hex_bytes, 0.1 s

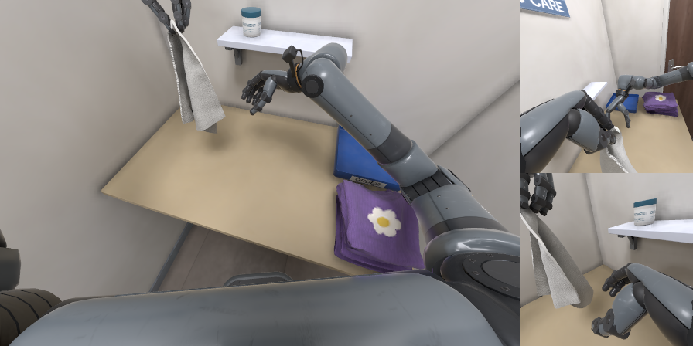R -27 306 466, -67 71 -21, -31 0 95, 52, tips 17 12 124, 27 80 125, 6 81 125, -16 81 121. L -173 122 467, 28 90 -34, -91 14 -38, 1, tips 17 -34 124, 24 -50 125, 6 -51 123, -13 -48 121. Base. Head -4 55. Camera 538, 0 82 57, 100 0 0

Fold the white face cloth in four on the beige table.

80080080080080080074F800800800800800800800800800800800800800800800800800800FFF800800800800800800800800800800800800800800800800800
